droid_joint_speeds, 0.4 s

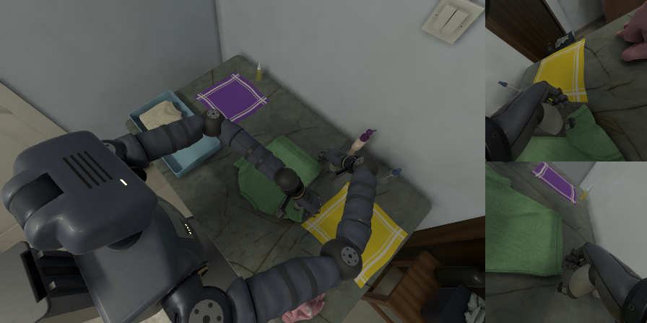R joints 79 24 -89 47 117 -57 -59, 685 -133 48, 1 0 -100, 33 94 0, 33, tips 15 23 124, 21 70 126, 4 71 125, -12 72 122, -28 74 109. L joints 76 0 -92 82 60 -52 26, 479 -199 47, 0 0 -100, -46 89 0, 25, tips 15 -27 124, 21 -67 126, 4 -67 126, -12 -67 122, -28 -69 109. Torso joints 602. Base. Camera 190 -210 876, 27 35 -90, 76 -65 -2

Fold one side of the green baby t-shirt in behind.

[-0.02, 0.05, -0.02, 0.12, -0.03, 0.05, 0.08, 0.66, 0.000, 0.000, 0.000, 0.000, 0.000, 0.000, 0.000, 0.000, 0.000, 0.000, 0.000, 0.000, 0.000, 0.000, 0.000, -0.04, 0.03, -0.02, 0.05, -0.06, 0.01, 0.04, 0.75, 0.000, 0.000, 0.000, 0.000, 0.000, 0.000, 0.000, 0.000, 0.000, 0.000, 0.000, 0.000, 0.000, 0.000, 0.000, 0.000, 0.000, 0.000, 0.000]
